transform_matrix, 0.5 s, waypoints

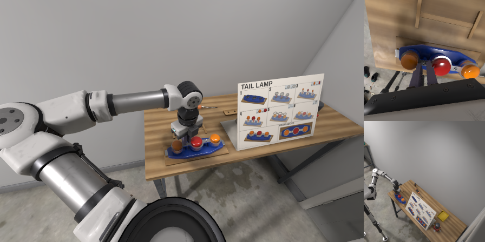R 565 -84 89, 0 1 -100, 44 -90 0, 12. Base. Camera 250 -13 533, 69 -11 -71, -16 -99 0
matrix: 0.896 0.444 0.002 0.565 0.444 -0.896 0.006 -0.084 0.004 -0.005 -1.000 0.089; gripper: 0.012
base: 0.000 0.000 0.000

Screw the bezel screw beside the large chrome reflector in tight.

matrix: 0.559 0.829 0.001 0.565 0.829 -0.559 0.005 -0.084 0.005 -0.002 -1.000 0.083
